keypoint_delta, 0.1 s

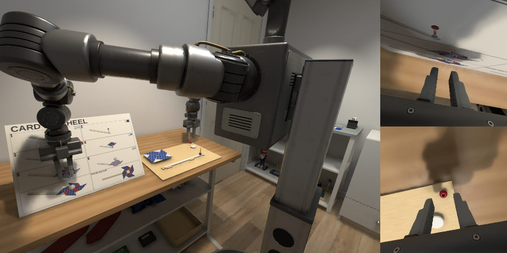R 26 403 1108, 0 100 0, 76 0 65, 34. L -415 353 535, 0 100 0, 76 0 65, 20. Base. Camera 458, 1 29 96, 100 -5 0

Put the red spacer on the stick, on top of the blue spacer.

R500504500500500500500500500 L500500500 B500500500
